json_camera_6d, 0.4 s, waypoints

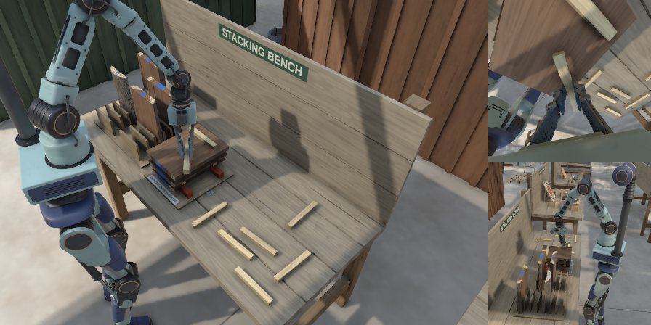R -213 -38 1415, 2 88 47, 100 -5 4, 19. Base. Camera 1144, 1 -72 -69
{"arm": {"position": [-0.213, -0.038, 1.415], "rotation": [-0.062, -0.469, 0.881, 0.998, -0.049, 0.044], "gripper": 0.019}, "base": [0.000, 0.000, 0.000]}

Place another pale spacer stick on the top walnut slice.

{"arm": {"position": [-0.270, -0.055, 1.438], "rotation": [-0.548, -0.353, 0.759, 0.822, -0.395, 0.410], "gripper": 0.001}, "base": [0.000, 0.000, 0.000]}
